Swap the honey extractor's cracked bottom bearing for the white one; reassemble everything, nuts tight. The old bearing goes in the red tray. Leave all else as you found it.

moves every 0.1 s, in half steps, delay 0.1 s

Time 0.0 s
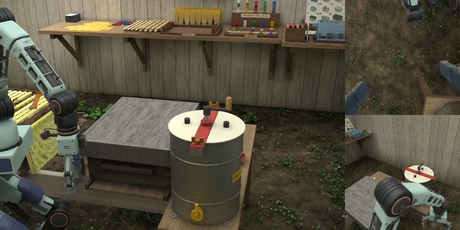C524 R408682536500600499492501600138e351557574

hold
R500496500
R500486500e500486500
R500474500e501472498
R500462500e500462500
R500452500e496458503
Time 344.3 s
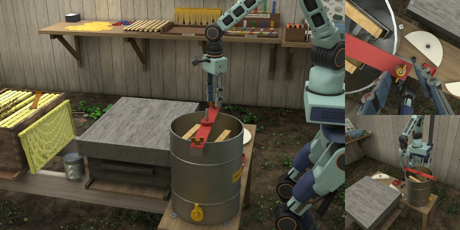C524 R534649633500600500429500570052e600528610

R501500498497380501500
R500500500500382500500
R500500500500384500500
R500500500498380499500
R500500500498380499500
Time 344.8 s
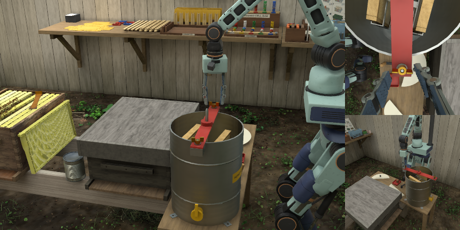C524 R534649633500600500406500467052e601526619

R498500499497380501500
R501500498497380501500
R501500498500380500500
R500500500500382500500
R500500500498382499500e500498518
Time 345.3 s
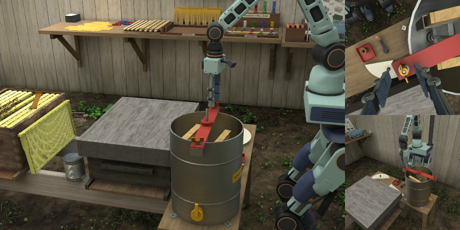C524 R534649632500600500478500402052e602525626

R500500500497380501500
R499500497499382502500
R500500500500382500500
R500500500500382500500
R500500500498382499500
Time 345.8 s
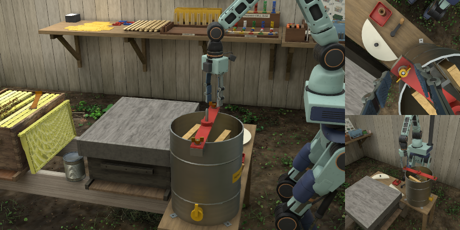C524 R534649632500600500585500448052e602525632

R500498500497382501500
R500500500499380502500
R500500500499380502490
R501500498500380500500
R500500500500380500472e501504521
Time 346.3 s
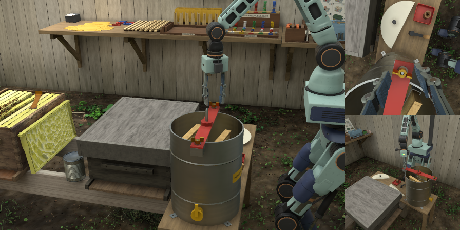C524 R534649632500600500590500544050e602525639

R500500500497380501500
R500500500497400501467
R500500500500446500500
hold
hold
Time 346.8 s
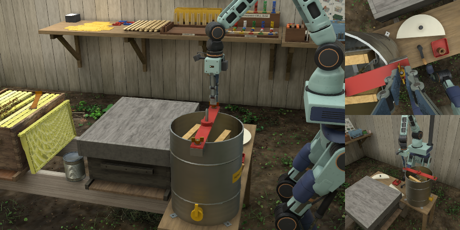C524 R534649632500600500530500595004e602526643

hold
hold
R501500503500520500500
R501500503500564500500
R501500503500602500500
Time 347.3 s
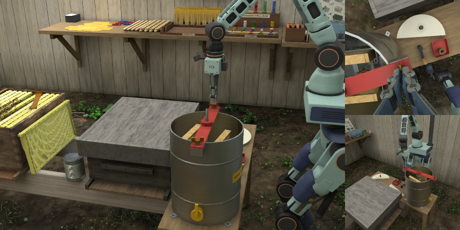C524 R534649632500600500541500591003e602526642

R501500503501620498500
R501500503501620498500
R501500503501620498500
R500500504501620498500
R500500504502622496500
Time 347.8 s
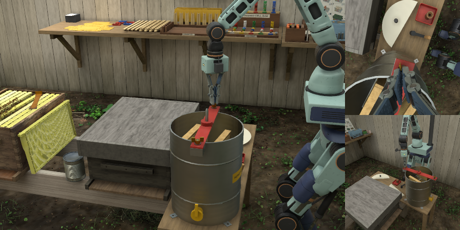C524 R534649632500600499600500494003e602525635

R500500504501622498500
R500500504503622499500
R500500504503620499500
R500500504504622497500
R502502505502620496500
